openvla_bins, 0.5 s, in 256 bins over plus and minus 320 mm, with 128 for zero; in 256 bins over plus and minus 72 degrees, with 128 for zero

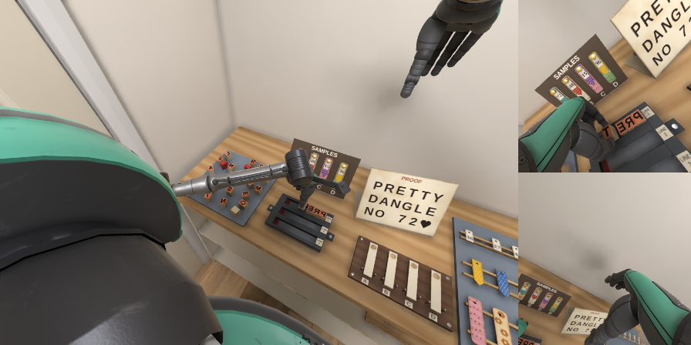R 285 -174 369, 3 67 74, 60 -60 52, 96, tips 15 -12 123, 21 106 124, 4 106 125, -13 107 122, -28 104 102. L 143 89 632, -5 77 63, -51 53 -68, 10, tips 15 -29 124, 15 -62 126, 7 -45 63, -10 -43 56, -22 -42 51. Base. Head 37 46. Camera 1389, -3 -67 -74

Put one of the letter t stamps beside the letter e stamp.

128 128 128 128 128 128 255 128 128 128 128 128 128 128 128 128 128 128 128 128 128 128 129 130 130 129 129 127 0 128 128 128 128 128 128 128 128 128 128 128 128 128 128 128 128 128 128 128 128
